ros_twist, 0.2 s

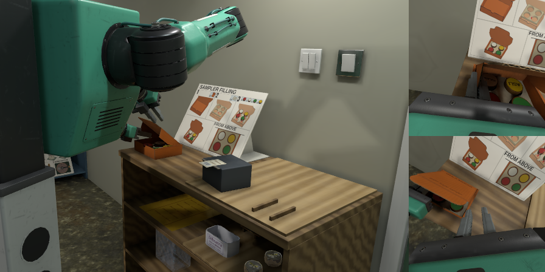R 540 19 968, 64 -21 -74, 9 -94 34, 20. L 676 142 862, 84 -44 -31, -46 -89 1, 2. Base. Camera -553 -598 1216, 90 35 -24, 37 -93 3

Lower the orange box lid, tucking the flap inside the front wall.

right_twist: {linear: {x: 0.041, y: 0.033, z: 0.037}, angular: {x: -0.27, y: 0.35, z: 0.50}}
right_gripper: {position: 0.020}
left_twist: {linear: {x: 0.000, y: 0.000, z: 0.000}, angular: {x: 0.00, y: 0.00, z: 0.00}}
left_gripper: {position: 0.005}
cmd_vel: {linear: {x: 0.000, y: 0.000}, angular: {z: 0.00}}
